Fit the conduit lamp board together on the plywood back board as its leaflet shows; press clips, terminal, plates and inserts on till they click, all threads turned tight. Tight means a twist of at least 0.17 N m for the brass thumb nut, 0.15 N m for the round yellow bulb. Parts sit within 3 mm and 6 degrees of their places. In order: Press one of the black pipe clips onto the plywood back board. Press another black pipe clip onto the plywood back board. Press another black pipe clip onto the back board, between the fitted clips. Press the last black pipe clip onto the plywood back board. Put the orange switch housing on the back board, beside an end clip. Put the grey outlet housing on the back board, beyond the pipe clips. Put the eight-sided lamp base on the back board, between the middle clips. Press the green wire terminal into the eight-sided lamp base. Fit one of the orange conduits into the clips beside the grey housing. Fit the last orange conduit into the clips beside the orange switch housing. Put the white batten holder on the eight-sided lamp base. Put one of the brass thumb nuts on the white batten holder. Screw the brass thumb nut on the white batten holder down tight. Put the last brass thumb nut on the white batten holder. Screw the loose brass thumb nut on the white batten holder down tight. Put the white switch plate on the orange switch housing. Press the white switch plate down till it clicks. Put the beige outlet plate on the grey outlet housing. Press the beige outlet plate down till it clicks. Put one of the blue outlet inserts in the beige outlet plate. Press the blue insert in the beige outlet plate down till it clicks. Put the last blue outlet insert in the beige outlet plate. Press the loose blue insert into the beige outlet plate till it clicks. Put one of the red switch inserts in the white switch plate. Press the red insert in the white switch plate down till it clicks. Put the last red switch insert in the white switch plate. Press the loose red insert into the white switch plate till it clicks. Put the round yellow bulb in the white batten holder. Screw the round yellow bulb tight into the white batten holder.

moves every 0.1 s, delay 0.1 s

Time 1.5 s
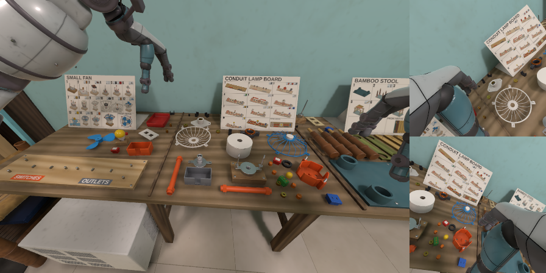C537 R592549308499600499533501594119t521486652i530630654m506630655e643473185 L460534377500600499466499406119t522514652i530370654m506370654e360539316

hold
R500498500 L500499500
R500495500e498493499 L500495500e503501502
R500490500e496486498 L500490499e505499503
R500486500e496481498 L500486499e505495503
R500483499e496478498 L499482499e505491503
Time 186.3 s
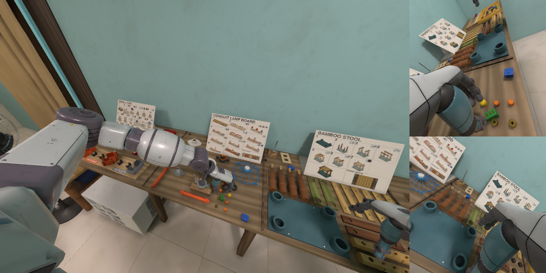C537 R638633299500600500534500594119t521486652i530630654m506630654e661546167 L524670357500600500401500489032t521469653i534416654m509416655e397563348

L499505499
hold
hold
L500507496500501500500
L500513493
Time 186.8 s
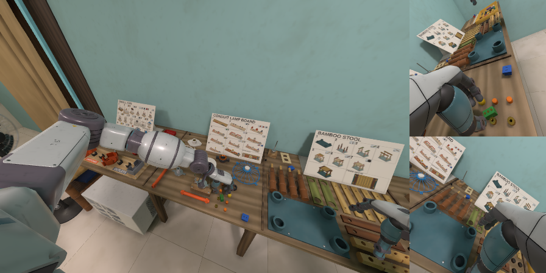C537 R638633299500600500534500594119t521486652i530630654m506630654e661546168 L523672357500600500400500491032t521469653i534416654m509416655e397565348

L500516493500501500500
L500514495500501500500
L500513496
L500511499
L500507500
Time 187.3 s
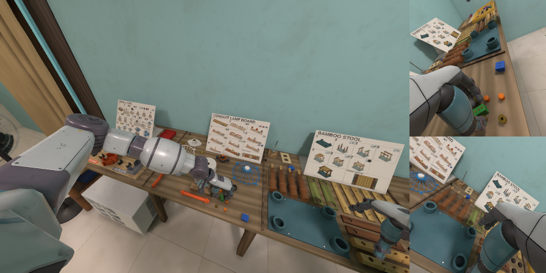C537 R638633299500600500534500594119t521486652i530630654m506630654e661546168 L523680354500600500400500492032t521469653i534416654m509416655e398569348

L500503500
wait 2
Lt500499500i501500500m500502500
Lt500496500i500504500m500505500
Lm500505500
Lt500496500i500504500m500505500
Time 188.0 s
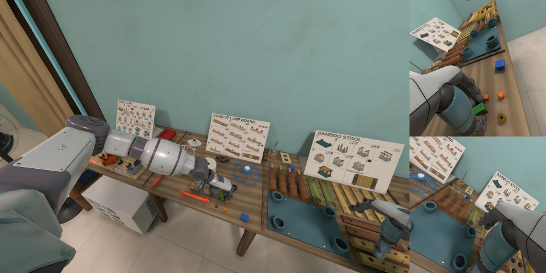C537 R638633299500600500534500594119t521486652i530630654m506630654e661546168 L523681354500600500400500492029t521467653i533417654m509418655e398570348

Lt500497500i501504500m500505500
Lt500497500i501504500m500501500
Lt500497500i500504500
Lt500497500i500499500
Lt500496500i500499500
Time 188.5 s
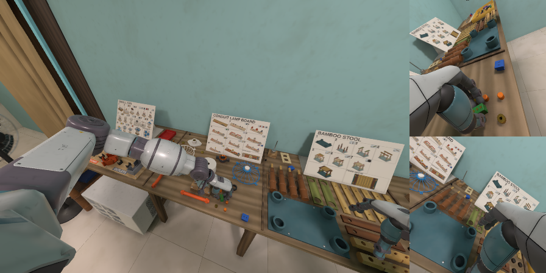C537 R638633299500600500534500594119t521486652i530630654m506630654e661546168 L524681354500600500400500492019t522462653i534423655m509422655e398570348

Lt500496500
Lt500496500
Lt500495500
Lt500495500
Lt500494499
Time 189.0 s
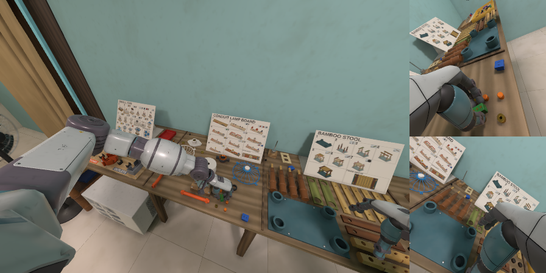C537 R638633299500600500534500594119t521486652i530630654m506630654e661546168 L523680354500600500400500492018t522460654i534422655m509421655e399570348

Lt500493499
Lt500492499
Lt500494499i499502500m500503499
Lt500488496i499506499m500506498
Lt501481493i499509497m499510496
Lt502480493i499509497m499510496
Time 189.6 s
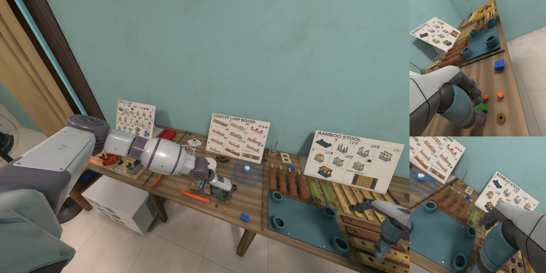C537 R638633299500600500534500594119t521486652i530630654m506630654e661546168 L523680354499600500400499492014t522457654i534422655m509422655e399570348

L501499500i499509497m499510496
L500490500
L500477501
L500463500e493477501
L500456499
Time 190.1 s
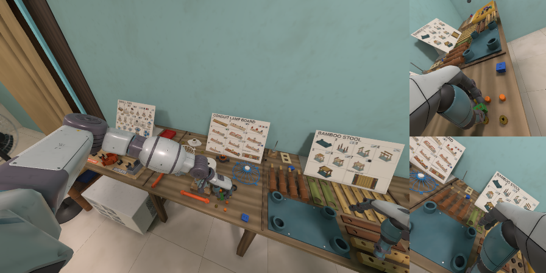C537 R638633299500600500534500594119t521486652i530630654m506630654e661546167 L523674354500600500400500492013t522456653i534423654m509423654e396564348

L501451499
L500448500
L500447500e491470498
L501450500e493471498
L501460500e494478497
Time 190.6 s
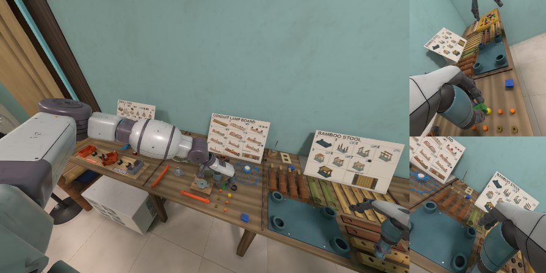C537 R638633299500600500534500594119t521486652i530630654m506630654e661546167 L523646354500600500400500492013t522456653i534423654m509423654e390550347

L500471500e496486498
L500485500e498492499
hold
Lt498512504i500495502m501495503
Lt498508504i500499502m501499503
